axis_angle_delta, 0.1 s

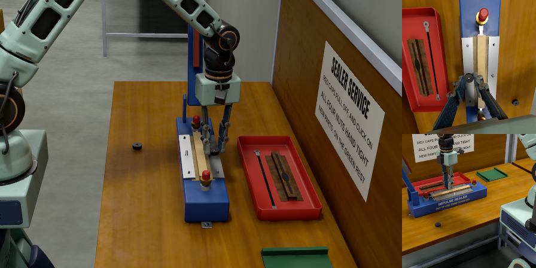R 496 208 96, 0 0 -100, -97 -22 0, 25. Base. Camera 324 -1057 806, 10 88 -47, 100 -9 4

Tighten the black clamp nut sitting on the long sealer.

position: 0.0 -0.1 0.0; rotation: 0.00 0.00 -1.00 29.0; gripper: 0.0
